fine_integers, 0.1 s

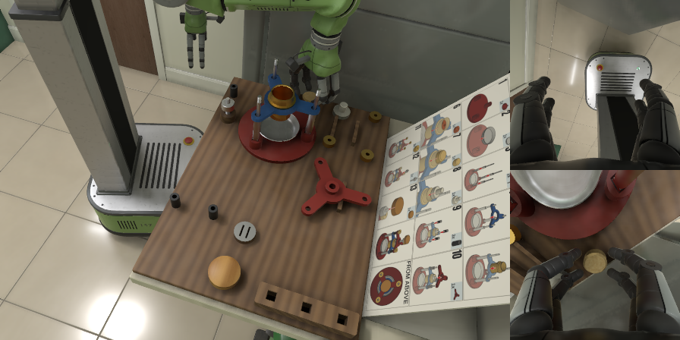R 515 -258 898, -1 0 -100, -56 83 0, 38, tips 19 -27 146, 18 27 147, -18 27 147, -18 -27 147. L 208 161 696, 0 0 -100, 0 -100 0, 126, tips 18 74 147, 18 -74 147, -18 -74 147, -18 74 147. Base. Camera 330 -929 1526, 6 58 -81, 100 -2 6
51494,-25836,89755,9112,-29997,17,3809,1856,-2686,14643,1842,2723,14667,-1842,2689,14682,-1842,-2685,14675,20828,16077,69587,31413,1,-32,12610,1842,7400,14657,1842,-7405,14655,-1842,-7405,14655,-1842,7407,14654,0,0,0

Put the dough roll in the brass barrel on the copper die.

51486,-25801,89372,9114,-30042,37,3771,1856,-2692,14641,1842,2729,14661,-1842,2695,14677,-1842,-2695,14670,20822,16089,69577,31420,1,-23,12610,1842,7402,14656,1842,-7409,14653,-1842,-7409,14653,-1842,7410,14652,4,7,2
